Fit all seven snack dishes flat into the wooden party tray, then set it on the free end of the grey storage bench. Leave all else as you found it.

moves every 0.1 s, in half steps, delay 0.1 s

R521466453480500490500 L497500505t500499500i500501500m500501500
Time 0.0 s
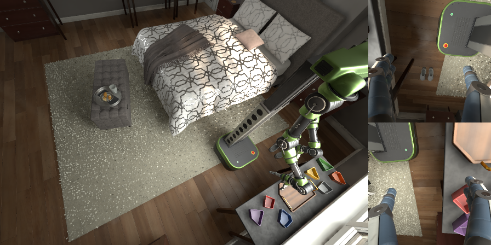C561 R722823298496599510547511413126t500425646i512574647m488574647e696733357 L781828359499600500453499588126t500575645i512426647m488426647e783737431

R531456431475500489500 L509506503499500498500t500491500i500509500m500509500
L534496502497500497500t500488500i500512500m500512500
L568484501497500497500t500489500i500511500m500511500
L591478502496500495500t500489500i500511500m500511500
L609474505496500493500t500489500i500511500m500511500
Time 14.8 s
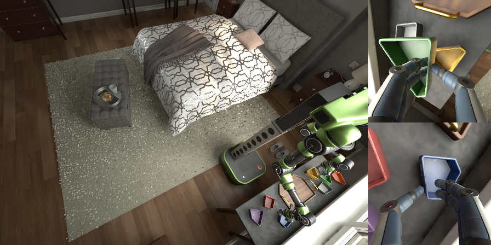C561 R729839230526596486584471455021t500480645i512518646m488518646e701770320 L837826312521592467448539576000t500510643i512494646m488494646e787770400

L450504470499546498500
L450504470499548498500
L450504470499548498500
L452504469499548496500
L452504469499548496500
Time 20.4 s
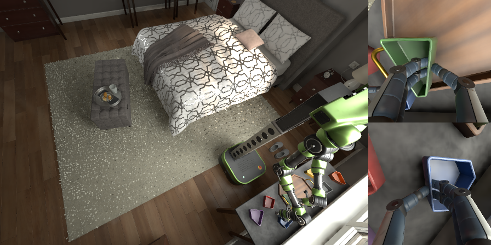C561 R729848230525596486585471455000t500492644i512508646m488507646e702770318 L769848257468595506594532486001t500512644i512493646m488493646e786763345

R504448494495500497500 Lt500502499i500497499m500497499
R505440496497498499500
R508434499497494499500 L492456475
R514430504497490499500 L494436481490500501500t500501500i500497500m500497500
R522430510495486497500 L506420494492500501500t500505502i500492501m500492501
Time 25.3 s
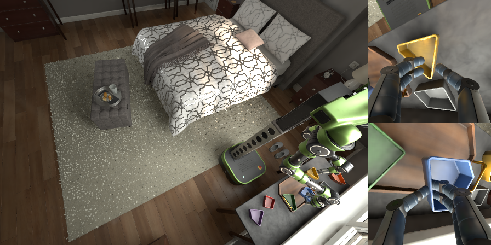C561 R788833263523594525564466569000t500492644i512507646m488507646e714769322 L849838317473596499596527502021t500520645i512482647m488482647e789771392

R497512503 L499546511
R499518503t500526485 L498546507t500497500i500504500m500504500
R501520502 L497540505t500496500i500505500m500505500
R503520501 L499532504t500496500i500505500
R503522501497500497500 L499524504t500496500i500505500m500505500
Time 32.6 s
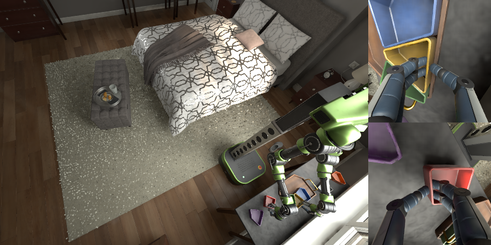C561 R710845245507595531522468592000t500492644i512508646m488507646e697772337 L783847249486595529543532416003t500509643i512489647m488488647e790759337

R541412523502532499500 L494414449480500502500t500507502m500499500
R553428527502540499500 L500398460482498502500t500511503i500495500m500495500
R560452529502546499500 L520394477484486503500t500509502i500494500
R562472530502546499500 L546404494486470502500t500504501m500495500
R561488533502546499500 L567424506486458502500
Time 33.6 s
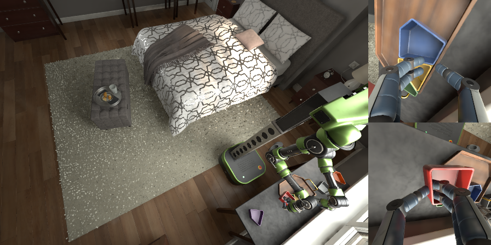C561 R735826255525595521572468562000t500492644i512508646m488507646e694771342 L802836259475594521572533439020t500519645i512482646m488482646e797766353

R564504536501548497500 L580478527493452498500
R566504536501548497500 L581480529494452500500
R566504536501546497500 L581480531494452500500
R568502535501546497500 L581482531494452500500
R569502537501546497500 L584484532493450498500
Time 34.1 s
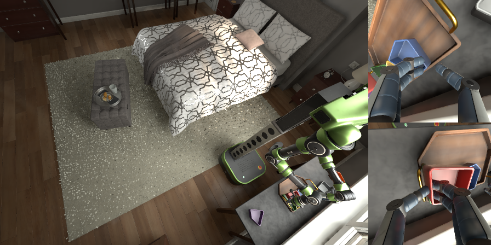C561 R749826262531594511588467533000t500492644i512508646m488507646e693771340 L819836268468594511589534468020t500519645i512482646m488482646e801769361

R569504537501548497500 L584486532493450498500
R569504539501548496500 L582486533495452497500
R569504537501548496500 L582486534495452497500
R570502536500546494500 L582486534495452497500
R570502536498546494500 L582486534495452497500
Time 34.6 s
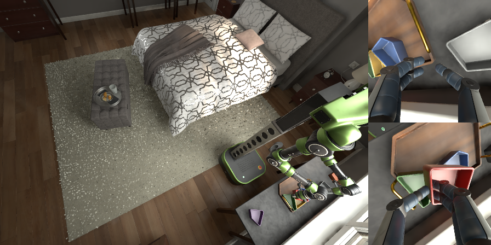C561 R763826268535594500594465503000t500492644i512508646m488507647e695772338 L834836276466594500594534499020t500519645i512482646m488482646e803769365

R571504538498546492500 L582488534495452497500
R571504538497546490500 L583490536495452497500
R570504536499546490500 L583490536495452497500
R570502536501548491500t500528483m500474484 L583492536497452497500
R572502536502548493500 L581498535497454499500
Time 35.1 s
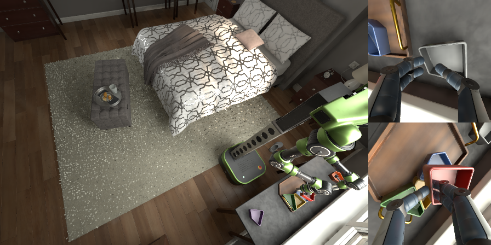C561 R778826275537592486588461472000t500492644i512507646m488507647e698772335 L852836284468594487588534533020t500519645i512482646m488482646e806770368

R574502535503548497500 L575504531497458497500
R574506535504546501500 L552500519495470497500
R574508535506546504500 L530494507
R574514535506546504500
R572520534504546505500
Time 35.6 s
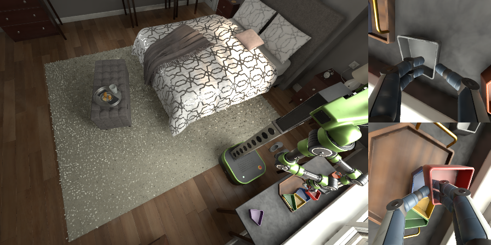C561 R796827282529592475570461440000t500492644i512507646m488507646e711770329 L864838291472594479575535556020t500519645i512482646m488482646e809769368

R564530530503540501500
R550536526500532500500
R529528518500520500500
R512514511
hold
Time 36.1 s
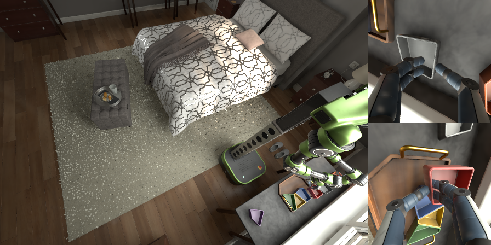C561 R808833286520593470553464424000t500492644i512508646m488507646e721768327 L864838291472594479576535556020t500519645i512482646m488482646e809769368

hold
Rt500527484i500474484
R499502503499498498500 L506488492496500495500
R499504504 L506500492
R499508504499496498500 L505514490
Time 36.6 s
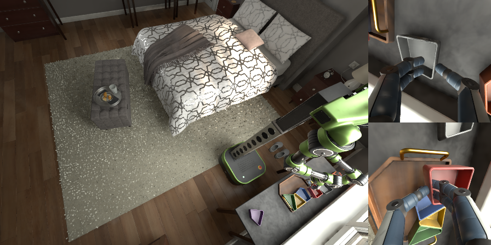C561 R808833286521593470553464424000t500492644i512507646m488507646e721768327 L864838291472594479576535556020t500519645i512482646m488482646e809769368

R497514505 L507522489496500495500
R497520503 L507524489t500497500i500504500m500503500
R499524503 L510518491494500494500t500496500m500504500
R499524504 L510510491i500504500m500504500
R499526504 L511500488t500496500i500505500m500504500
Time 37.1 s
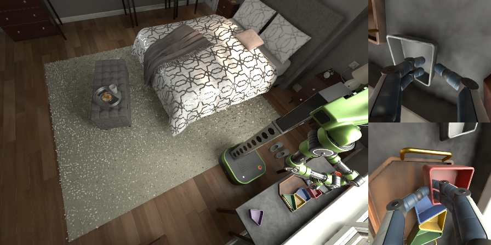C561 R808837286522593470554463424000t500492644i512507646m488507646e721768327 L864846291473594480576534556015t500516645i512485646m488484646e810769367

R497528505 L511492488t500496500m500504500
R497532505 Lt500496500i500505500m500504500
R497534505 Lt500496500i500505500m500504500
R497534505 Lt500496500i500505500m500504500
R497530505 Lt500501500i500505500m500505500
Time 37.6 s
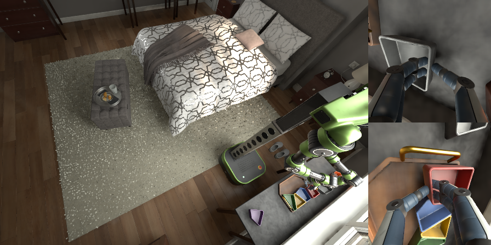C561 R808842286522593470554463424000t500492644i512507646m488507646e722768327 L864849291473594480576534556005t500512645i512490647m488489646e810769367

R497524503 Li500500499m500505500
R499520503t500521489i500480489m500480489 Lt500494497i500505497m500504498
R498516501t500508497i500493497m500493497 Lt500480491i500514493m500512494
Rt500500499i500501500m500501500 L510476486t500470482i500523488m500520488
Rt500499499i500503500m500503500 L509460489t500469480i500525486m500523486
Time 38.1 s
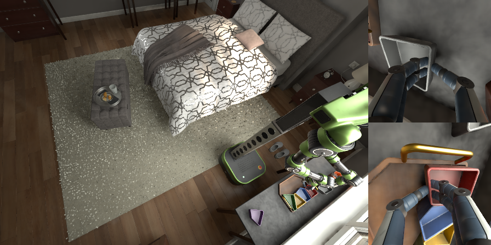C561 R808848287522593470554463424000t500490645i512507646m488507646e723767326 L864849291473594480576534556000t500509644i512492646m488492646e810769366

Rt500497499i500503500m500503500 L506442492494500496500t500471481i500526486m500524486
R501502502t500496500i500504500m500504500 L500422494497500497500t500472482
R499496503 L493410498497496499500
R497476505 L475408502497488499500
R492450502t500495500i500505500m500506500 L458414505496480499500
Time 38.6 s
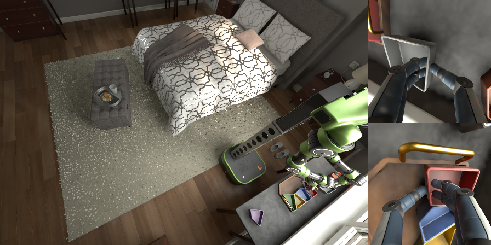C561 R808848286522593470554463424009t500486644i512512646m488511646e723767326 L863840292473594481576533556000t500508643i512492646m488492646e808770368

R474432491500492500500t500496501i500505500m500506500 L438430509496472501500
R445430480500482500500t500496501i500505500 L425444509496468501500
R415444464500470500500 L416462512496464501500
R392466453501462502500 L411476512498462501500
R380486446499456503500m500501500 L408490515498460501500
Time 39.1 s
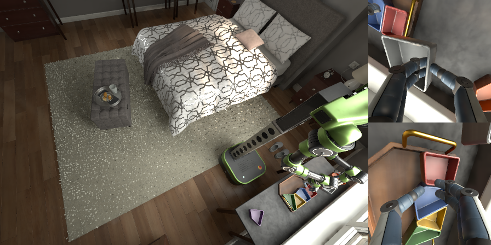C561 R801835283525593473560463429019t500481645i512518646m488518646e715770328 L851826294478594474563534570000t500508643i512492646m488492646e801771376

R375498444499456503500 L409500517499460503500
R373504444499456503500 L409504517497462503500t500473483i500526485m500525485
R373504444499456503500 L409504517497462503500
R374506446499454503500 L409504517494462502500
R373506444499454503500 L409504517494462502500
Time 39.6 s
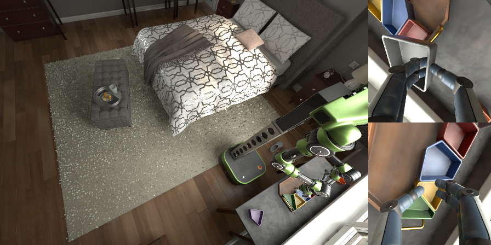C561 R775833271532593482580464453020t500481645i512518646m488518646e700772333 L832824296486594468540535585000t500508643i512492646m488492646e795772387

R373506444499454503500 L408506515492462502500
R373506444499456503500 L408506515492462502500
R371506445497456503500 L408506513494460502500
R370506443497456503500 L408506513495460504500
R372506442497454503500 L408506513497460503500
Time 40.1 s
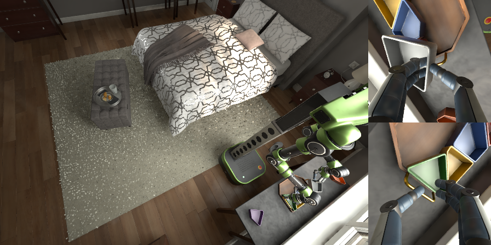C561 R749833259536593494591464482020t500481645i512518646m488519646e694772339 L813824299497592461514539591000t500508643i512492646m488492646e794771398

R372506442497454503500 L407506511497462505500
R372506442497454503500 L406504509499462504500
R372504440499456503500 L406506509501462504500
R372504440499456503500 L407510511503462501500
R370504443499456503500 L409516510503462501500
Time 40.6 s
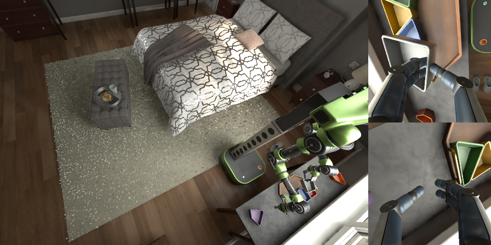C561 R722833246535593505592464514020t500481645i512518646m488519646e696772338 L794825301507592461486540591000t500508643i512492646m488492646e798770400

R370504443497454503500 L415522508500466500500
R370504443497454503500 L422530506500468500500t500474484
R372504442497454503500 L438536503498476501500
R375506444497456503500 L453540505498482501500
R382510445497458503500 L472530505498490501500
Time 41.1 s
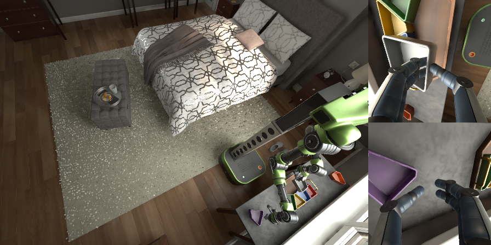C561 R695833234531594516583465544020t500481645i512518646m488519646e696771327 L777830302517592465464539585000t500508643i512492646m488492646e800771396

R392514451499462503500
R407526460499468503500
R426534471498476501500
R455530485498484501500
L497502503i500527484m500526484
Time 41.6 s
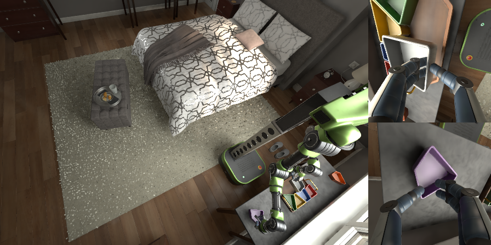C561 R672838223525594524567466566020t500481645i512518646m488519646e690768311 L774833302518592466460539583000t500508643i512492646m488492646e801771395

R492504502
hold
hold
R498514507499502503500 L496506508496500501500
R497526509 L497510509493500504500
